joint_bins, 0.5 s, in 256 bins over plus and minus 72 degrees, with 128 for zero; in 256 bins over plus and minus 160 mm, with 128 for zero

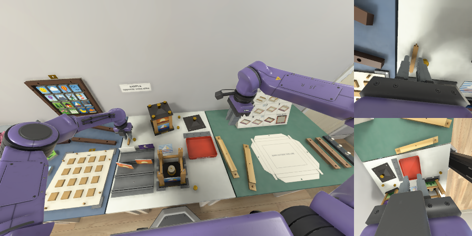R joints 143 62 47 113 79 106 -80, 450 -290 303, 0 0 -100, -100 3 0, 22. L joints 99 27 41 66 -41 -64 -141, 602 265 31, -1 0 -100, -5 -100 0, 22. Torso joints 786. Base. Camera 129 -9 701, 67 -8 -74, -11 -99 0

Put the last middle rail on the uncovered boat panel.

128 128 128 128 128 128 128 60 125 127 128 125 128 129 127 60 128 128 128 128
